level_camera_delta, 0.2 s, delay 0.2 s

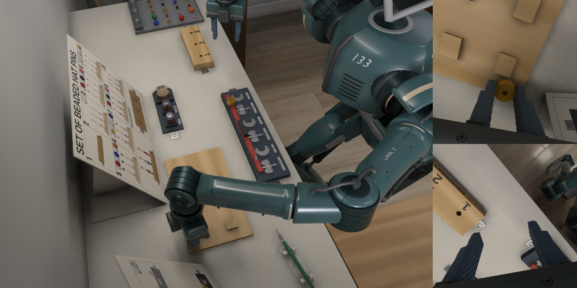R 10 711 1011, -1 100 0, 98 1 -22, 60. L -79 806 381, 0 100 0, 40 0 -92, 25. Base. Camera 843, -2 78 63, 100 3 0

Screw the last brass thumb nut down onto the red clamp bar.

R500500500 L535455552500475501496 B500500500
